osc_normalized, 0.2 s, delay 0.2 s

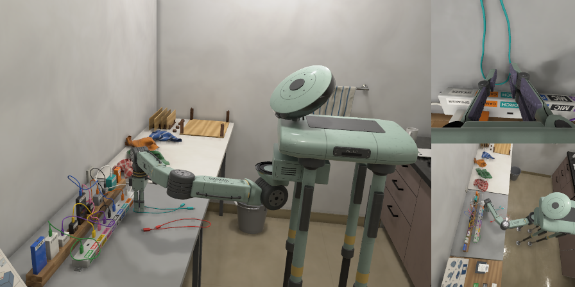R 796 -143 850, 0 0 -100, -7 100 0, 26. Base. Camera 281 1556 1734, 10 -94 -31, -99 -12 4

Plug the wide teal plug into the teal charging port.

[0.000, 0.000, 0.162, 0.000, 0.000, 0.000, 0.57, 0.000, 0.000, 0.000]
